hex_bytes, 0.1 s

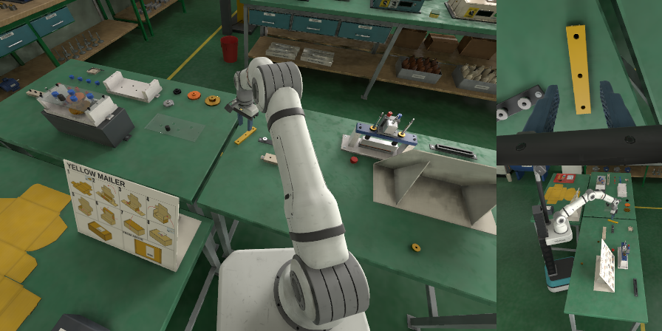R -14 688 739, 0 100 0, -75 0 66, 44. Base. Head -2 53. Camera 764, 0 80 60, 100 0 0

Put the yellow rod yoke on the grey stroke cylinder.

7FC7FD8A580080080098C800800800800800
